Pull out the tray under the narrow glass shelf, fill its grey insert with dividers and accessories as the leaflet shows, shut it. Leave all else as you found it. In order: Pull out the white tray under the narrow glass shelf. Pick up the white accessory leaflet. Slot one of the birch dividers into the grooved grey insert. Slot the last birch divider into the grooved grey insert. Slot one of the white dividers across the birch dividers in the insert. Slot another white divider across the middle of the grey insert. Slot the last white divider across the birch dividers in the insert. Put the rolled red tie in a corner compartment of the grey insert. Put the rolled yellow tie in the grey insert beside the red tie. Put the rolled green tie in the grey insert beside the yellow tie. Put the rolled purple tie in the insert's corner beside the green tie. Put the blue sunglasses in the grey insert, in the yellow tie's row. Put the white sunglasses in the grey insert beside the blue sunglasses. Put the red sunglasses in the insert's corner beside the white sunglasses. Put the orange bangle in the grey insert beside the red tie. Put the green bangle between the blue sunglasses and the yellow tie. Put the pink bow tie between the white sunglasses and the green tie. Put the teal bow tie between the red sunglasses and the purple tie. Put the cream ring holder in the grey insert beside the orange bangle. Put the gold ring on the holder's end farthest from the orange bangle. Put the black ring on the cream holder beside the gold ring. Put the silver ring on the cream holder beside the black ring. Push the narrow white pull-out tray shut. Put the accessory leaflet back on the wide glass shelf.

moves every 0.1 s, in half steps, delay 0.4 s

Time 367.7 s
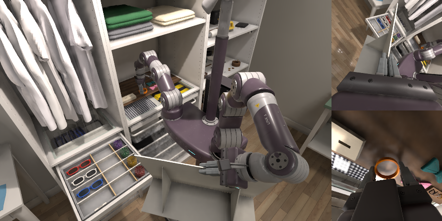C539 R447714586500600500510500599067e473621533 L526625339436564543519458589007e565581381

hold
hold
hold
B497503500
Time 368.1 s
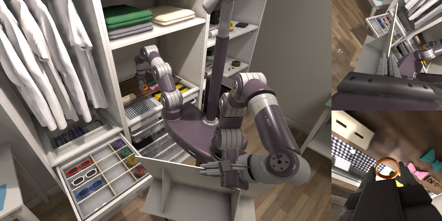C539 R449704582500600500510500599067e475613529 L526625339436563543519458589007e565581381

B488509499
B480516498
B480517498
B488510499
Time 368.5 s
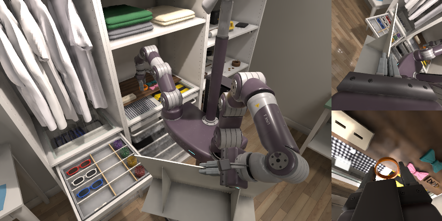C539 R449705582500600500510500599067e476613529 L526625339436564543519458589007e565581381

hold
hold
hold
hold
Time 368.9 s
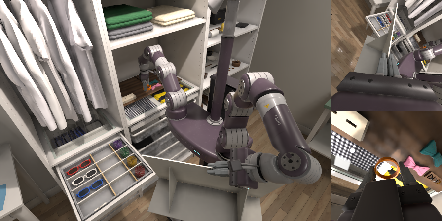C539 R460704583500600500511500599067e485613529 L536625339436563543519458589007e574581381

hold
R510494499501500502500
hold
hold
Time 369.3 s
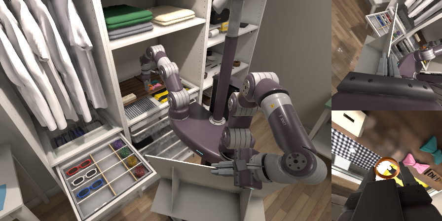C539 R458705582501600500510500599067e485613529 L533625339437564544519458589007e574581381

hold
R514500445500482500500
R534498392500462500500
R543494366500456500500
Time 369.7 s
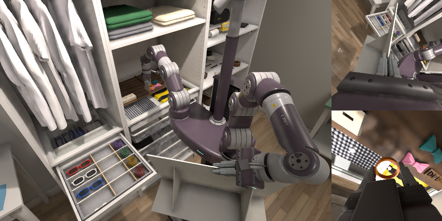C539 R460705583500600500511500599067e485613529 L536625339436563543519458589007e574581381

R542496364498456501500
R539500367496454499500
R538502370496454499500
R531502370496452499500
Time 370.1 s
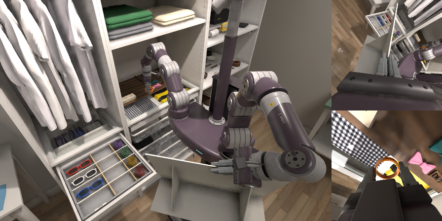C539 R462706572500600501497499600067e487605523 L535625340436564543519458589007e574581381

R526502367497450499500
R517502364497450499500
R502504365496452499500
R483506369496454499500
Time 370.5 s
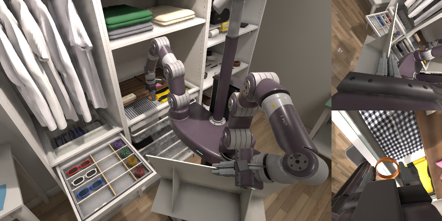C539 R470706544500600501464499593067e492593507 L535625339436563544519458589007e574581381

R465508373496456501500
R453510376496456501500
R451510375496454501500
R457510373494454502500
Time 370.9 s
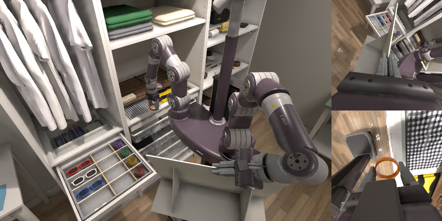C539 R473707515501600500433500575067e494588492 L535625339436563544519458589007e574581381

R468510370494454502500
R476510367494456502500
R479510366494458502500
R478512368494458502500
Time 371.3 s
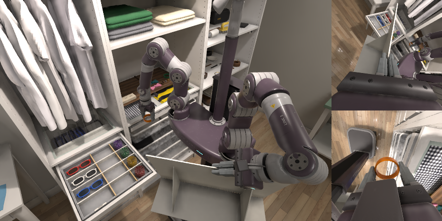C539 R463709485501600501411501545067e487588476 L535625339436564544519458589007e574581381

R472514368494458502500
R468514370494454500500
R464514369496450499500
R460514372496450501500
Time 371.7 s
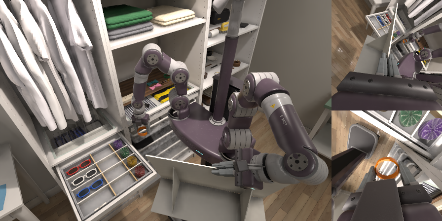C539 R458711461501600500402501518067e483589465 L535625339436563544519458589007e574581381

R458516373494454502500
R458516373494454502500
R457516375496456501500
R460518385496458501500
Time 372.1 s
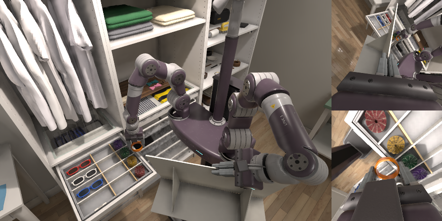C539 R451715433501600500401501484067e478595448 L535625339436563544519458589007e574581381

R468520401496462501500
R479522435496476501500
R490522470
R495512491
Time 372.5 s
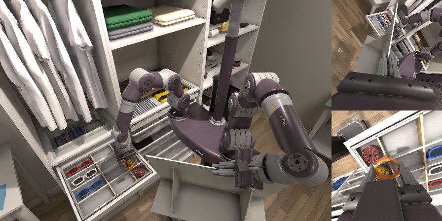C539 R441719402501600499414500448067e471608430 L535625339436563544519458589007e574581381

hold
hold
hold
hold
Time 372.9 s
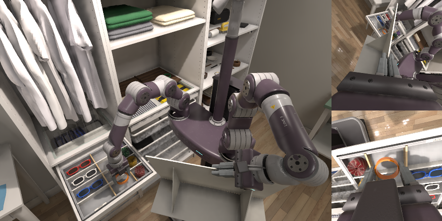C539 R438723391501600498423500437067e470614425 L535625338436563544519458589007e574581381

hold
hold
R502500506
hold
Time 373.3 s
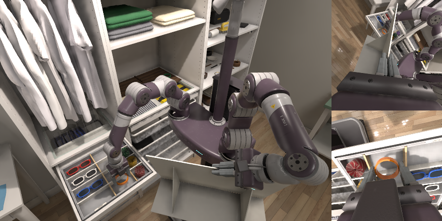C539 R437724390501600497423499437067e469615424 L535625339436563544519458589007e574581381

R499498504
hold
R501498502
R503502501
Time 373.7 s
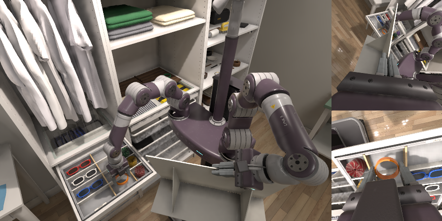C539 R437724391501600497423499437067e469615424 L535625339436563544519458589007e574581381

R502518499501500502500
R501534497503498501500
R501538497
R502536499501500502500
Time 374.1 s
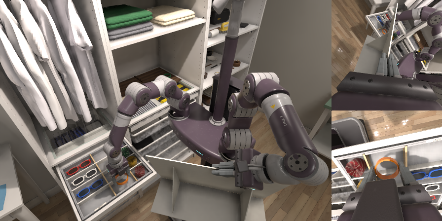C539 R437724391501600498423499437067e469615424 L535625339436563544519458589007e574581381

R501534502
R501530504
R501518504
hold
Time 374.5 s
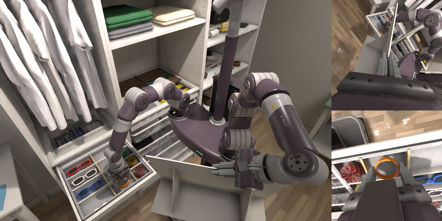C539 R437731390500600499423500436067e468619422 L535625338436563544519458589007e574581381

R501502502
hold
hold
R501502502498500501510
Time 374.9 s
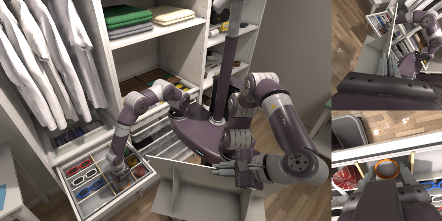C539 R437736390500600499423499436067e467624421 L535625339436563544519458589007e574581381

R501502502498500501508
hold
R501498502500500500500
hold
hold
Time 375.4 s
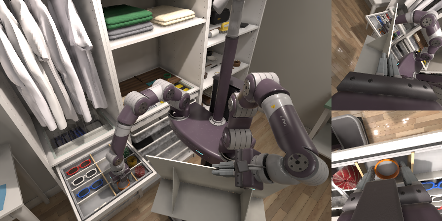C539 R437737390500600499423499436077e467624421 L535625339436563544519458589007e574581381

hold
hold
R501458502
R502420506500502500500
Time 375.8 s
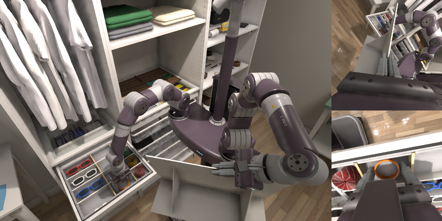C539 R437737390500600499423499436075e467624420 L535625339436563544519458589007e574581381

R509410529500510500500
R519420557500520500500
R529446589500534500500
R538470616501544497500
R542482629503548497500
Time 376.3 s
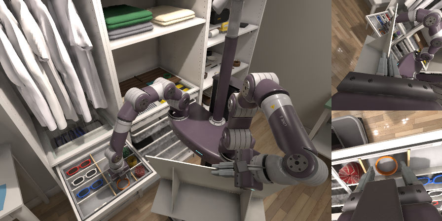C539 R437726391500600499422499437075e470614425 L535625338436563544519458589007e574581381

R543484633504548499500
R545484631502548499500
R545484631502550499511
R543486631504550499500
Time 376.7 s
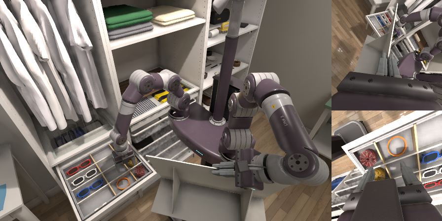C539 R443717407499600498410498456075e474603435 L535625339436563544519458589007e574581381

R541486632504550499500
R539488632504550499500
R539490632504548499500
R538492631504548499500
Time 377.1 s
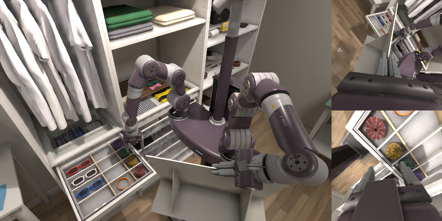C539 R453713438499600499400499495086e481592454 L535625339436563544519458589007e574581381

R536492631504550499500
R539492632504550499500
R543494631504550499500
R552494626504550499500
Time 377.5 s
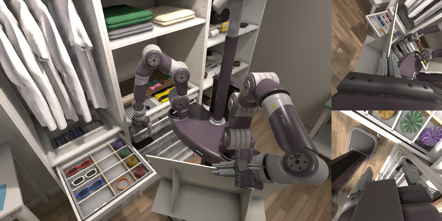C539 R460711463499600499403499526086e485589466 L535625339436563544519458589007e574581381

R559494624504552499500
R570494618506552498500
R579494613506550498500
R587492606503548497500
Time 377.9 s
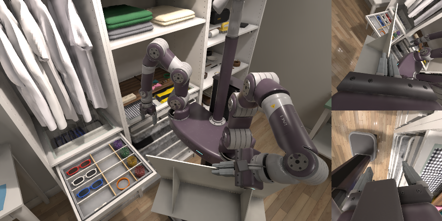C539 R468710490499600499419500559086e490587481 L535625339436564544519458589007e574581381

R592492602503550497500
R585494607505552496500
R573496615503554497500
R551494624503554497500
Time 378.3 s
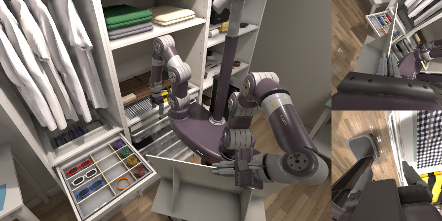C539 R482709515498600500446499584086e498588493 L535625339436564544519458589007e574581381

R528494632503556497500
R504496635504556499500
R487498635504554499500
R474496633502552499500
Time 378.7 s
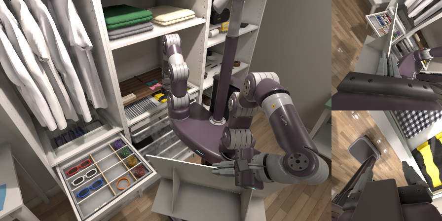C539 R500708538498600501481499598086e507590505 L535625339436563544519458589007e574581381

R465496631502550499500
R461498631504550501500
R464498621504546501500
R479498576504528501500
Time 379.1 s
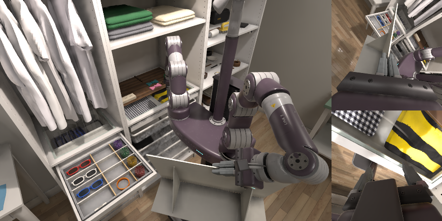C539 R502707566499600502521499598086e508598520 L535625339436564544519458589007e574581381

R492498528
R499496503503502501500
hold
hold
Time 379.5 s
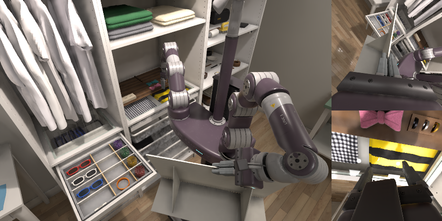C539 R494706596500600502556499583086e503614536 L535625339436564544519458589007e574581381

hold
hold
R499500496
hold
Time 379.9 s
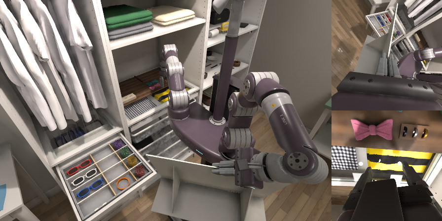C539 R494706597499600503558498581086e503615536 L535625339436563544519458589007e574581381

R499498496
hold
hold
hold
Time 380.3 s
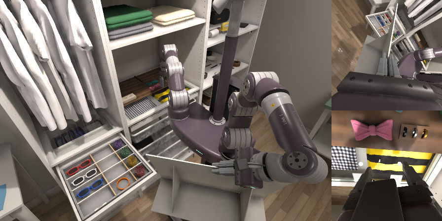C539 R494706597499600503558498581086e503615536 L535625339436564543519458589007e574581381

B495495500
B487485500
B478475501
B470466501
B463459501
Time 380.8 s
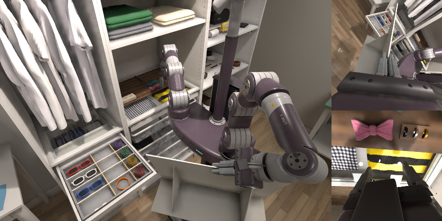C539 R494706597499600503558498581086e503615537 L535625339436564544519458589007e574581382

B460455501
B459453501
B461455501
B464459501
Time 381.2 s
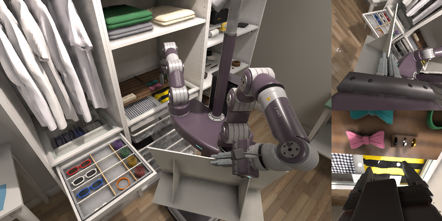C539 R494706612499600503558498582086e504615555 L536625354436563544519458589007e575581400

B469466501
B477474501
B486484500
hold
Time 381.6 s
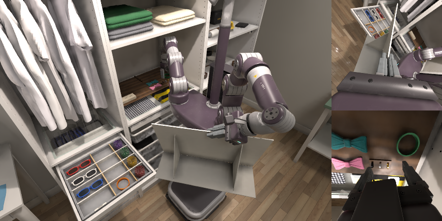C539 R494707639499600503558498582086e504615581 L537625382436564543518458589007e576581426

hold
hold
hold
hold
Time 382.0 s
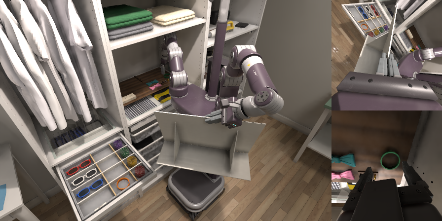C539 R495707652499600502558498582086e505614590 L538625395436564543518459589007e576582435

hold
hold
hold
R506526506497502499500
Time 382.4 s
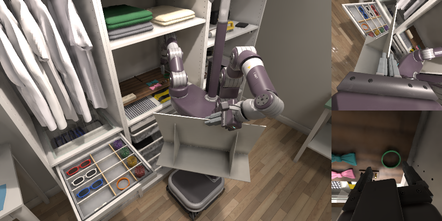C539 R495706651499600503558498582086e505615591 L538625393436563543518458589007e576581436

R514556519496502499500
R512564517496502499500
R505550509
R500526500
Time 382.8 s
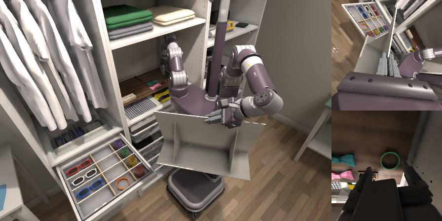C539 R495707651499600503558498582086e505615591 L538625394436564543518458589007e576581436

hold
hold
hold
hold
